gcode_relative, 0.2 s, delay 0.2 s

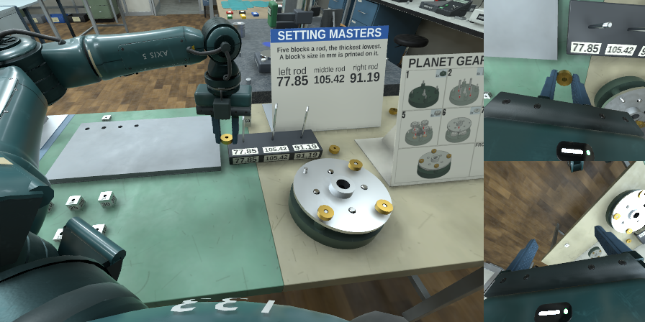R 382 -291 334, 0 0 -100, 0 100 0, 110. L 453 291 113, 0 -1 -100, 45 -89 1, 28. Base. Head 30 43. Camera 100 42 442, 63 37 -69, 51 -86 0

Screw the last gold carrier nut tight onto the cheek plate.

T2 G91 G1 X8.9 Y-51.1 Z0.2 A0.0 B-0.1 C16.7 S17.1
